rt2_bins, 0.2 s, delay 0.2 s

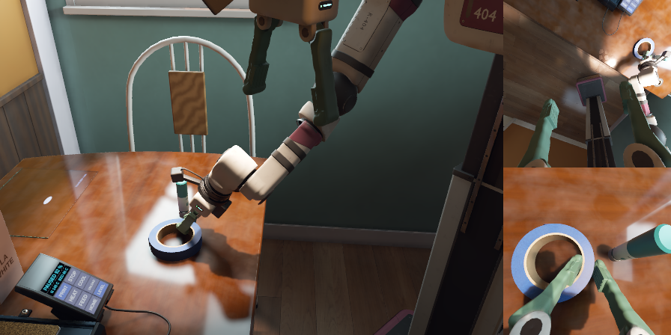R 464 -425 25, 27 -50 -82, -88 -47 0, 17. L 523 -68 447, 0 0 -100, 0 -100 0, 100. Camera 847 257 629, -55 -66 -51, -77 64 0

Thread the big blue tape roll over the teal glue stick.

0 128 128 163 128 128 137 234 128 128 128 128 128 128 0
